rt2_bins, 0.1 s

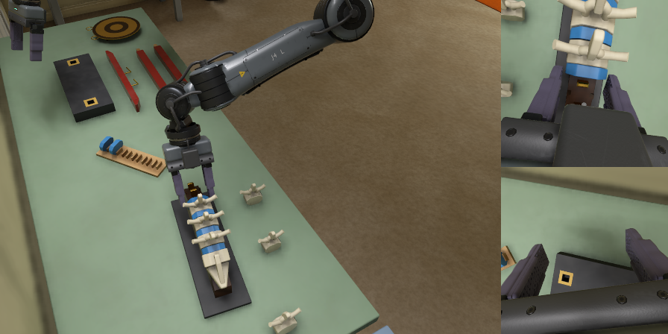R 302 -362 210, 41 0 -91, -16 -98 -7, 94. L 418 287 123, 31 36 -88, 77 -63 1, 52. Base. Camera 849 683 809, -59 -36 -72, -52 85 0

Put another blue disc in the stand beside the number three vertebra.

0 128 128 128 128 128 128 0 128 128 128 128 128 128 90 128 128 128
